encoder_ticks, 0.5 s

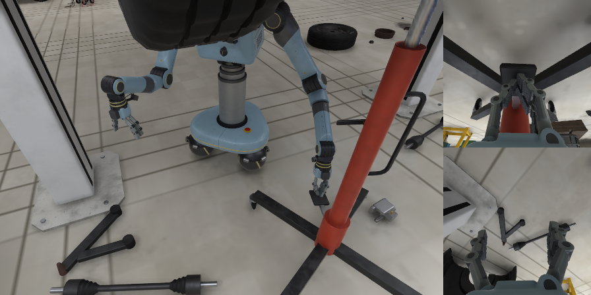R joints 54 0 79 0 -114 0, 628 -241 518, 0 0 -100, 0 100 0, 104. L joints 12 38 58 44 -45 4, 389 591 233, 22 10 -97, -42 91 0, 0. Torso joints 111. Camera 1318 521 1206, -70 -32 -64, -40 92 -2
2666,2047,2943,2046,749,2048,104,2188,2476,2713,2547,1535,2093,0,111

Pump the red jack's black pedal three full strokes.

2668,2045,2941,2044,749,2048,104,2268,2428,2550,2562,1600,1983,0,111
